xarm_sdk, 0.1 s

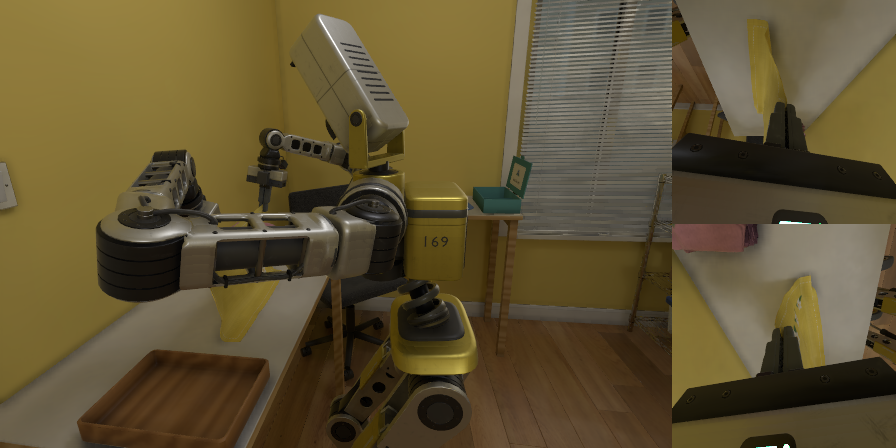R 404 -325 1028, 19 8 -98, -98 3 -19, 2. L 418 51 1038, 15 -48 -87, 98 -4 19, 1. Base. Camera 16 755 1302, 14 -95 -29, -99 -14 -4
right.set_servo_cartesian([403.6, -325.3, 1028.0, -169.1, 4.8, -91.0])
right.set_gripper_position(16)
left.set_servo_cartesian([417.9, 51.1, 1038.0, 167.8, 27.7, 82.0])
left.set_gripper_position(11)
base.move(0.0, 0.0, 0.0)

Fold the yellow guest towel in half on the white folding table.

right.set_servo_cartesian([422.2, -327.0, 1015.0, -170.3, 4.9, -91.1])
right.set_gripper_position(40)
left.set_servo_cartesian([436.6, 50.1, 1025.0, 169.1, 27.8, 82.7])
left.set_gripper_position(0)
